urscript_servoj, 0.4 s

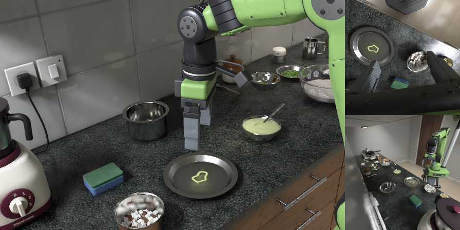R joints 34 11 -5 103 -9 64 -21, 306 -200 1103, 4 2 -100, 18 98 3, 94. Torso joints 216. Camera 252 458 1508, 14 -86 -48, -99 -12 -7
servoj([0.5962, 0.1972, -0.0905, 1.8005, -0.1487, 1.1210, -0.3689])
rq_move(0)
set_torso([0.216])

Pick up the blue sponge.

servoj([0.8144, 0.4117, 0.0552, 1.6642, -0.3564, 0.9578, 0.3763])
